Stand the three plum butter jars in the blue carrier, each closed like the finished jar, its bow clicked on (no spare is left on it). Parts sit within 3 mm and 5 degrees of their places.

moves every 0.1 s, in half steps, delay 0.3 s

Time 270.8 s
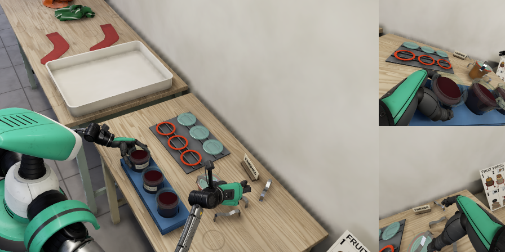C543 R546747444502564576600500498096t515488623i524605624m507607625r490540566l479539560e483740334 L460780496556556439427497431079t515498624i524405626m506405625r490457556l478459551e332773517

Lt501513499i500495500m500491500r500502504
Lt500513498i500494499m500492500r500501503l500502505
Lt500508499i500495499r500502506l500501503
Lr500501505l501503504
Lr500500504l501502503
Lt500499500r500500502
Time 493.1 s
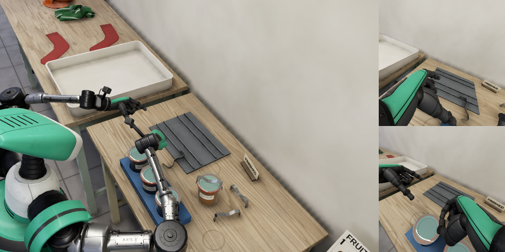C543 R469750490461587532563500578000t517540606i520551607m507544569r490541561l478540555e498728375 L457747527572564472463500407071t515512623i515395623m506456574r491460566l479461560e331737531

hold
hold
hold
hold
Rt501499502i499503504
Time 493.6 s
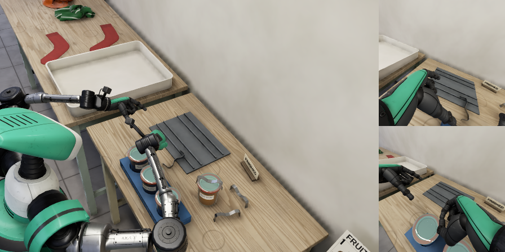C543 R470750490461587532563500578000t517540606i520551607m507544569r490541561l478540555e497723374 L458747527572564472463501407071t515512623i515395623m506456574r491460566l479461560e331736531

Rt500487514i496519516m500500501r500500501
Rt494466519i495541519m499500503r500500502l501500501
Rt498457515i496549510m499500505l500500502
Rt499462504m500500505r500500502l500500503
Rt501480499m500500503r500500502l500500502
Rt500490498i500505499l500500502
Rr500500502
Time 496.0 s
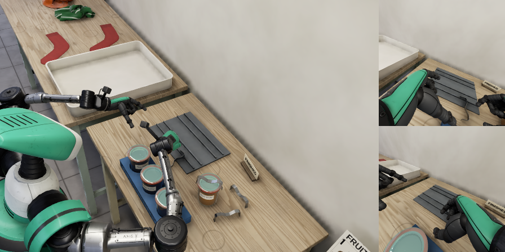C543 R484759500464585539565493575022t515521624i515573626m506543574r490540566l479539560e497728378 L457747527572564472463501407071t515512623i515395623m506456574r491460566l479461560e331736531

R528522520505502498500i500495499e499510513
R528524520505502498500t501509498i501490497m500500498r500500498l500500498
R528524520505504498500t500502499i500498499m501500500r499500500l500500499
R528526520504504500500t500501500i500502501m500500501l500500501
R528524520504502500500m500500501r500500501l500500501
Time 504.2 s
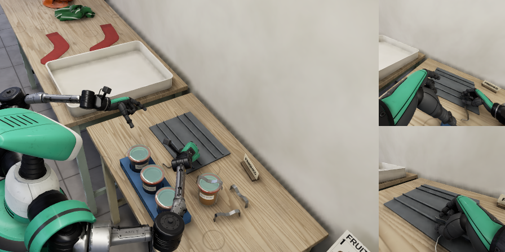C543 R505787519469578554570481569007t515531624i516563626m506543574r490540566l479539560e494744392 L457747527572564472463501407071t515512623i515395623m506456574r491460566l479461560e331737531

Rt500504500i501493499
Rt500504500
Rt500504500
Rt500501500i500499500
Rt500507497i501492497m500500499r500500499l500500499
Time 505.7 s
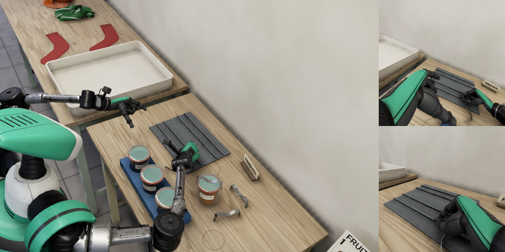C543 R505787519469578554570481569000t515540624i518550625m506544568r491540560l480539554e494744392 L457747527572564472463501407071t515512623i515395623m506456574r491460566l479461560e331737531

R521466496487496484500
R529474493482496475500t504518493m500501498r499501499l500501499
R532480491480494470500e500462515
R534486492478494469500e498462516
R536488491478494469500r500501499l500501499
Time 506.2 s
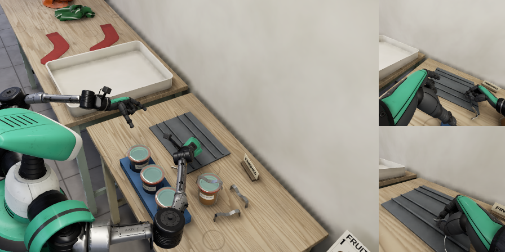C543 R509781518475584548567480571000t514540624i518550625m506544565r491541558l479540552e495740393 L457747527572564472463501407071t515512623i515395623m506456574r491460566l479461560e331737531

R534490490478494469500
R535490493478494469500
R535492493476496469500
R535494493476496469500
R534496490478494469500
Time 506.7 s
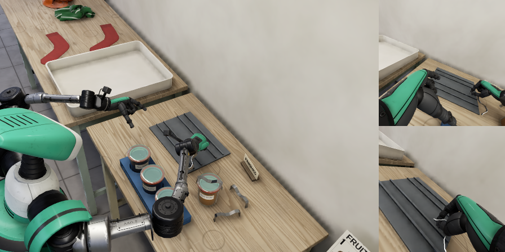C543 R517778515495595531558477578000t515540624i518550625m506545563r490542556l478542551e494731397 L457747527572564472463501407071t515512623i515395623m506456574r491460566l479461560e331736531

R534498490478494469500t505518493r500501499
R536500491478494469500e491484522
R534500492478494469500e489482521
R534502492479494467500e490486520
R534504492479494467500
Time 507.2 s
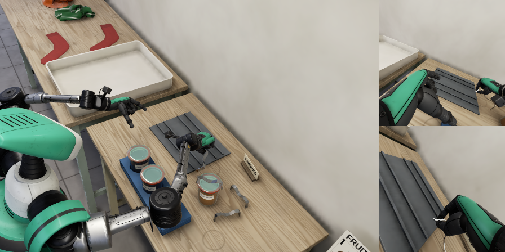C543 R529777512524597509547480586000t515540624i518550625m506545563r490542556l478542551e493727402 L458747527572564472463501407071t515512623i515395623m506456574r491460566l479461560e331736531

R534508490478494469500
R534508490478494469500
R534512492478494469500
R532514491478496469500
R532514491478496469500
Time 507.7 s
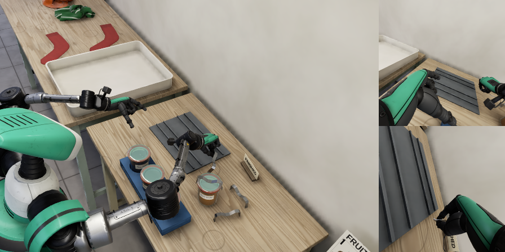C543 R538778509547588494538485591000t515540624i518550625m506545563r490543556l478542551e490724407 L457747527572564472463501407071t515512623i515395623m506456574r491460566l479461560e331736531

R532516491478494469500
R529514493481494473500
R525512493483496478500
R515508495489498485500t506518493e491502511
R508504497493498491500
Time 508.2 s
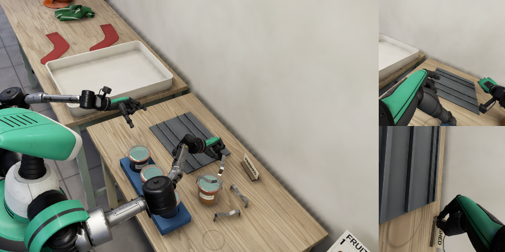C543 R548782506572567480530496595000t516540624i518550625m506545563r490543556l478542551e487727413 L457747527572564472463501407071t515512623i515395623m506456574r491460566l479461560e331736531

R503500499498498495500
R501500498
hold
hold
hold
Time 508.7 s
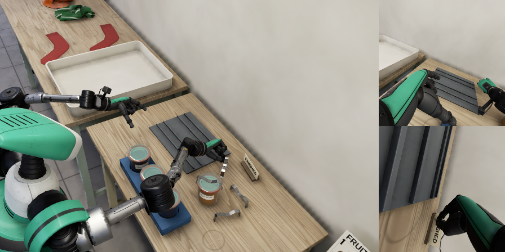C543 R552783505579557477528500596000t517539624i518550625m506545563r490543556l478542551e486728415 L457747527572564472463501407071t515512623i515395623m506456574r491460566l479461560e331736531

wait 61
R498502499504498500500
R495504496510494498500
R492510492514490497500
R492516492516488498500
R493522495512490498500
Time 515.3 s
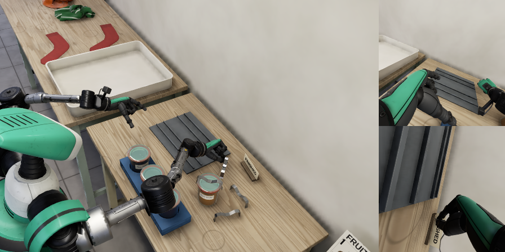C543 R552783505579558478528498596000t517539624i518550625m506545563r490543556l478542551e486728415 L457747527572564472463501407071t515512623i515395623m506456574r491460566l479461560e331736531

R494524498507494499500
R496522498
R501516498t504513495i501486494
R501508498t501505498i500495498
R500502500t500499500i500501500
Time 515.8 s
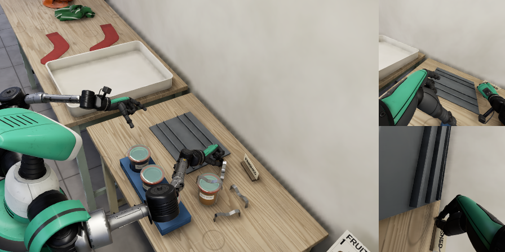C543 R550789504581558491520487597000t517539624i518550625m506545563r490543556l478542551e490730408 L458747527572564472463501407071t515512623i515395623m506456574r491460566l479461560e331736531

Rt500499500
Rt500499500i500502500
Rt500498500i500502500
Rt500494500i499508500m500500502r500499502l500499501
Rt500490500i499512500m500499506
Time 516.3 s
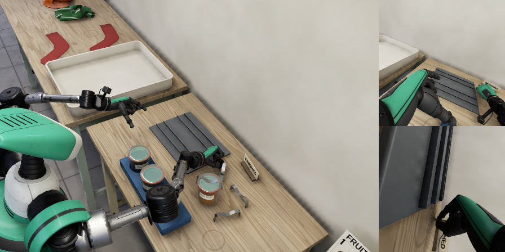C543 R550790504581558491520487597000t516537624i518552625m506545563r490543556l478542551e490731409 L457747527572564472463501407071t515512623i515395623m506456574r491460566l479461560e331736531

Rt499493500i498510500m500500506r500499505l500499504
Rt499497500m500497505r500499504l500499503
Rm500498504r500499507l501499506
Ri499501500m500499504
Rm500500502r500499504l501499504
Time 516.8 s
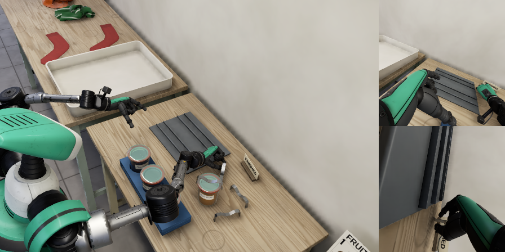C543 R550790504581558491520487597010t516529624i517563625m506544569r490541559l478540553e490731409 L457747527572564472463501407071t515512623i515395623m506456574r491460566l479461560e331736531

Rm500501502l500500502
Rr500500501
Rl500500501
Rm500501501
hold
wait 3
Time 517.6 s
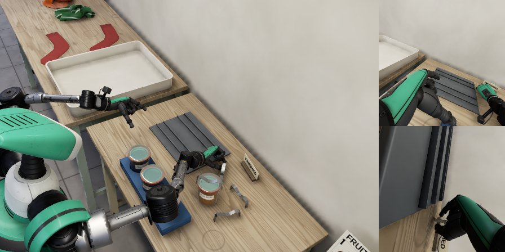C543 R550790504581558491520487597010t515529624i515565625m507543574r490540566l479539560e490731409 L458747527572564472463501407071t515512623i515395623m506456574r491460566l479461560e331736531

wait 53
R488498502
R479496504
R474492506e498488504
R471486507
R474472505501500503500
R481454503503502503500
R493440501506508511500
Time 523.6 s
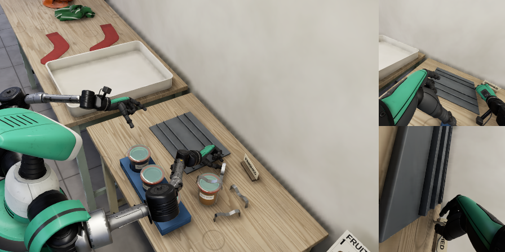C543 R546789505581558491520487597010t515529624i515565625m507543574r490540566l479539560e490730409 L458747527572564472463500407071t515512623i515395623m506456574r491460566l479461560e331736531

R499434502510510517500e500464494
R502440501509512519500
R502452501508510516500
R503470499506506511500
R503482499504504506500
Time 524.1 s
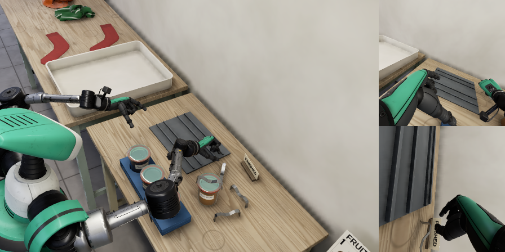C543 R543776506575565491526484595010t515529624i515565625m507543574r490540566l479539560e490723407 L458747527572564472463501407071t515512623i515395623m506456574r491460566l479461560e331736531

hold
R500496500
hold
hold
hold
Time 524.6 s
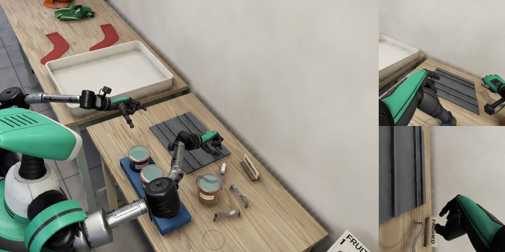C543 R543771506570571490531482593010t515529624i515565625m507543574r490540566l479539560e490720406 L458747527572564472463501407071t515512623i515395623m506456574r491460566l479461560e331736531

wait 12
Rt500499500i500501500
Rt500492502i499509502
Rt500479503i499523502
Rt500467501i500531500
Rt500467497i501531496
Rt500478496
Rt500489497
hold
hold
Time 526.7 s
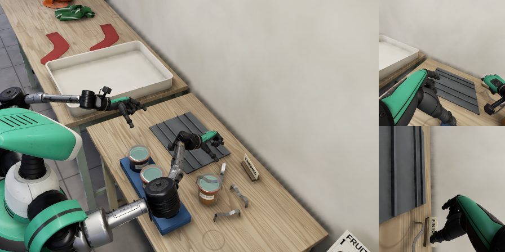C543 R543771506570571490531482593056t515499626i515596626m507544574r490540566l479539560e490720406 L457747527572564472463501407071t515512623i515395623m506456574r491460566l479461560e331736531

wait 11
R501498498t500501500i500498501
R504490491502502505500t500506501i500487502
R509478482505506509500t500511501i500482497
R519460469509510515500t500514501
R527446455512512522500t500513496i500490489
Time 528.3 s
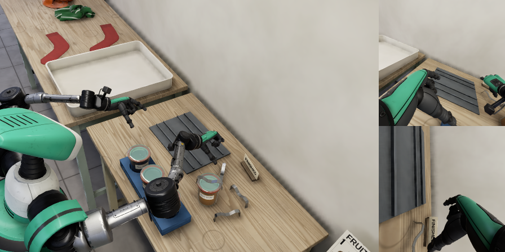C543 R543771506570571490531483593071t515488623i516605624m507544574r490540566l479539560e490720406 L457747527572564472463501407071t515512623i515395623m506456574r491460566l479461560e331736531

R534440445515516528500t500512489i501490485
R536440439515516528500t501513483i501489488e511476446
R538450434515516528500t501510486i501489493e509478446
R540460430516518528500t501511492i501490499
R542474424516518530500t500510497i500495500
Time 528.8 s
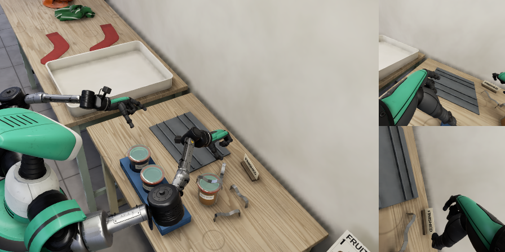C543 R549759495555583491544480587037t516509618i516579611m507544574r490540566l479539560e493716397 L458747527572564472463501407071t515512623i515395623m506456574r491460566l479461560e331736531

R545488421516516530500t500507499
R545502423515516528500t499501499i500497499m500500499l500500499
R543516427515518528500t500497500i500498500m499500500l501500500
R538534434515518528500t501500500l501500500
R534546438516518528500t501503500m500500501l500500501e504520465
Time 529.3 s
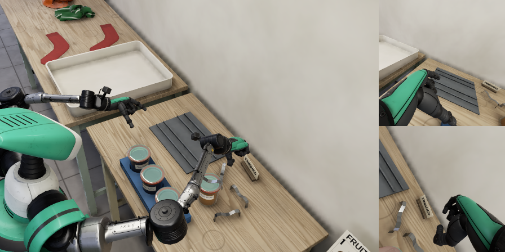C543 R559752477531595498561482577018t517524606i517570608m507544574r490540566l479539560e496715382 L457747527572564472463501407071t515512623i515395623m506456574r491460566l479461560e331736531

R529562445516516528500t501505500
R529570449516516528500t500503499i501496498m500500499l500500499
R528576453515516528500t500501500i500499500m500501500l500500499
R525574454515516528500t500502499i501497499m500500499
R520562463512514522500t500500501i500502501m500500501l500500501
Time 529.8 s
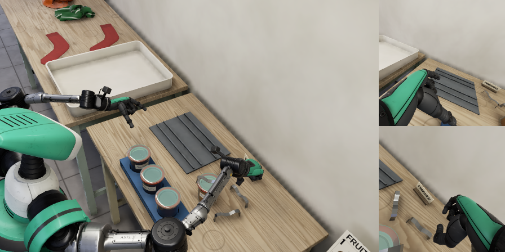C543 R567764461506599510576489564015t517525606i517568608m506543574r490540566l479539560e497721372 L457747527572564472463501407071t515512623i515395623m506456574r491460566l479461560e331736531

R514546471510510517500
R509528482504506510500
R506516492502504505500
R502506496501502503500
R501502498
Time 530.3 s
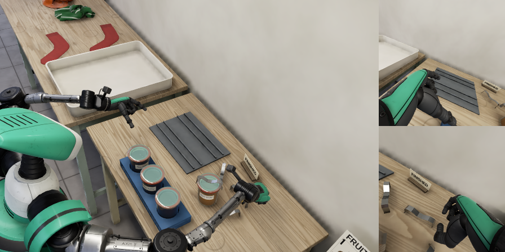C543 R571779452489597521584498554013t517527606i518567608m506544574r490540566l479539560e497730369 L458747527572564472463501407071t515512623i515395623m506456574r491460566l479461560e331736531

hold
hold
hold
hold
hold
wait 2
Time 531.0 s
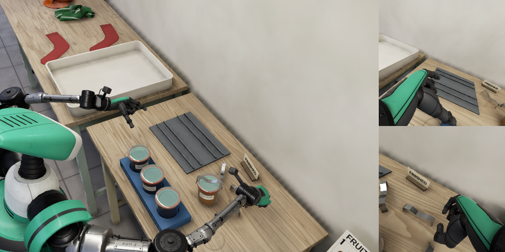C543 R572781451486597522585500553014t517526607i518568608m506544574r490540566l479539560e497731369 L458747527572564472463501407071t515512623i515395623m506456574r491460566l479461560e331736531

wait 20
R492502508
R486508518
R479512530
R473516539e500496511
R472516542
R472516541
R478520532501502498500
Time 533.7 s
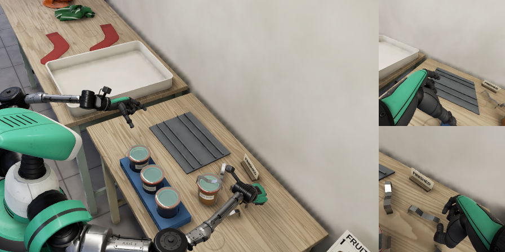C543 R569783455486597522585500553014t517526607i518568608m506544574r490540566l479539560e497731370 L458747527572564472463501407071t515512623i515395623m506456574r491460566l479461560e331736531

R485524522
R491520511
R496514505
R500508500
hold
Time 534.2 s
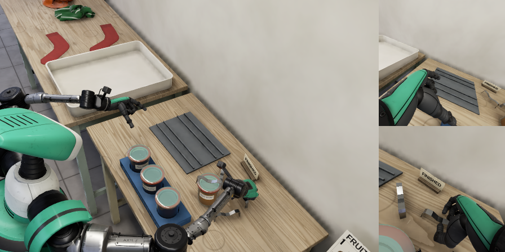C543 R564788464487597522586500552014t517526607i518568608m506544575r490540566l479539560e497732373 L457747527572564472463501407071t515512623i515395623m506456574r491460566l479461560e331736531

hold
Rt500503500i500497500
Rt500505500i500495500
Ri500495500
Ri500495500
Rt500502500i500495500
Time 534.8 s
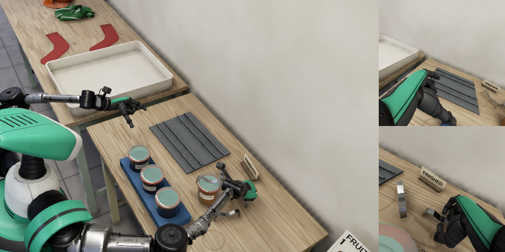C543 R564790464487597522586500552012t517528607i518566608m506544574r490540566l479539560e497733374 L457747527572564472463501407071t515512623i515395623m506456574r491460566l479461560e331736531

Ri500495500
Rt501502500i501495500
Rt500503500i501495500
Rt500504500i500499500
Rt500502498i500496498m500500499l500500499
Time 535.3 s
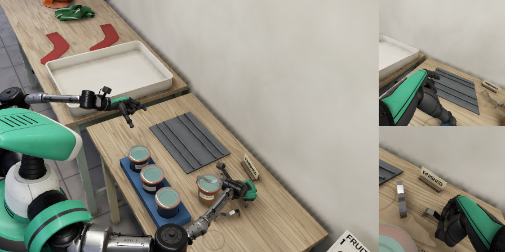C543 R564790464487597522586500552004t517532607i518559608m506543574r490540566l479539560e497733374 L457747527572564472463501407071t515512623i515395623m506456574r491460566l479461560e331736531

Rt500502497i500496497m500500497r500500498l500500498
Rt500503497i501494497r500500497l500500497
Rt501505498m500500497
Ri501494497m500500497r499500497l500501498
Ri501493497m500500497l501501498
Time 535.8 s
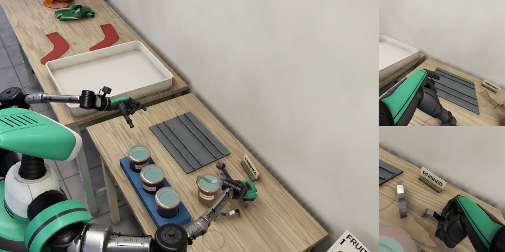C543 R564790464487597522586500552002t518533606i518557608m506544573r491540565l479539559e497733374 L457747527572564472463501407071t515512623i515395623m506456574r491460566l479461560e331736531

Rt501506497m500500497r500501498
R500498500t501507496i502492496r500501498l500501498
R498484499
R497462501t501508496i502491495m500501498r500501498l500500498
R491432501500496500500i501492495m500500497r500501498l500500498
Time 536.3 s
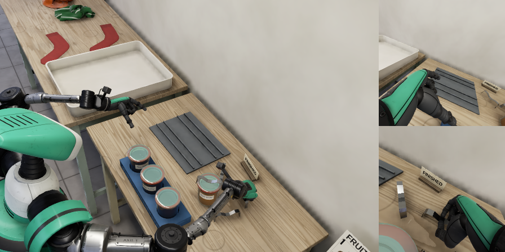C543 R564790464487597522586500552002t518533607i518557608m506544568r490541561l479540555e497733374 L457747527572564472463501407071t515512623i515395623m506456574r491460566l479461560e331736531

R482406501500494500500t500505497i500495497m500500497r500501497l500501498e499462487
R474392500500492500500m500500497l500501498e498456484
R470388500500490500500t501506497i501494497m500501498r500501498e497458486
R465390501500490500500i501494497e496462488
R455396503499490502500t501507496i501493496e493460486
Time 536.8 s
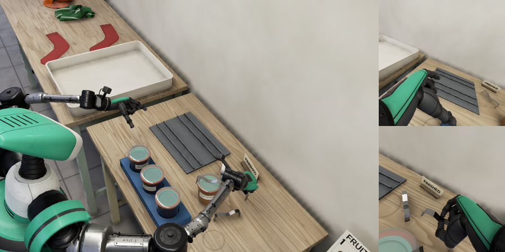C543 R561774464486597522584500554002t518533607i519556608m506544565r490542558l478541552e497728372 L458747527572564472463501407071t515512623i515395623m506456574r491460566l479461560e331736531

R434410503499490502500t501508496i501492496e492468477
R413430501499488502500t501509495i502491495e490474466
R398458501500488500500t501510495e492484462
R389480502500490500500t501510494
R386494505499490502500
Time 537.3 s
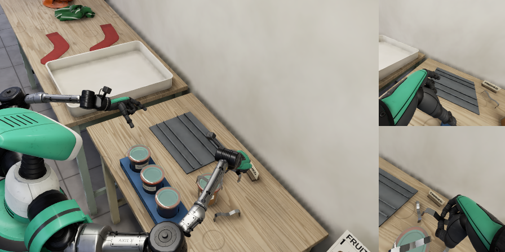C543 R548749465484597520579500562002t518533607i518556608m506545563r490543556l478542551e496718367 L458747527572564472463501407071t515512623i515395623m506456574r491460566l479461560e331736531

R384498504501490503500
R384500504501490503500
R382500503500490500500
R384502504500490500500e494492489
R384508504499490502500e496488494
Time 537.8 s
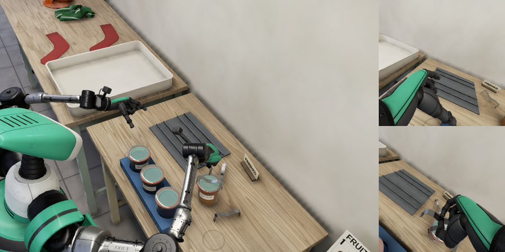C543 R518745465483597519573499569002t518534607i520556608m506545563r490543556l478542551e494716357 L458747527572564472463500407071t515512623i515395623m506456574r491460566l479461560e331736531

R388524504499490502500e499494502
R394540504499488502500e502500505
R414548504501490503500
R436546502501492503500
R463534500t501508496i500492496
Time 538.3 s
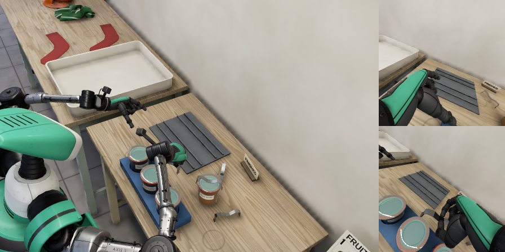C543 R489748466482597517567499575002t518534607i520556608m506545563r490543556l478542551e493714355 L457747527572564472463501407071t515512623i515395623m506456574r491460566l479461560e331736531

R480520501500498500500t501505497i499495497
R494508500i500495497
hold
R500500500l500500499
hold
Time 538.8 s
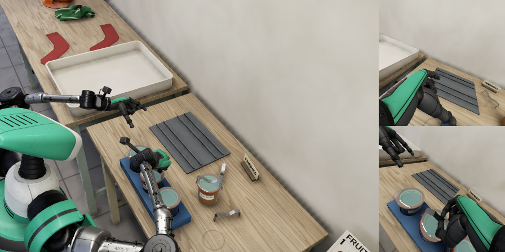C543 R476757467480597517563499578002t518533607i518556608m506545563r490543556l478542551e493716357 L458747527572564472463501407071t515512623i515395623m506456574r491460566l479461560e331736531

hold
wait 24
R499502502494500498500
R498508506491500496500
R497514507490500494500
R497522507490500494500
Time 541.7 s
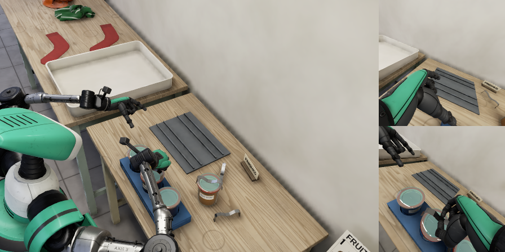C543 R476757467480597517563499578002t518533607i519556608m506545563r490543556l478542551e494716357 L457747527572564472463501407071t515512623i515395623m506456574r491460566l479461560e331736531

R496526505
R497528501496500498500
R501524498
R501518498t501504498i501496498
Rt500501499i500499499
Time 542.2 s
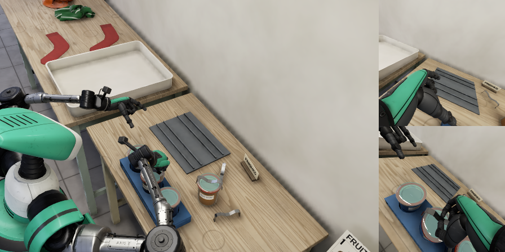C543 R476762468484598509563503578002t518533607i519556608m506545563r490543556l478542551e495715363 L457747527572564472463501407071t515512623i515395623m506456574r491460566l479461560e331736531

R498502499t500499500i500501500
Rt500498500
Rt500497500i500502500
Rt500497500i500503500
Rt500495500i499508500m500500502r500499501l500499501
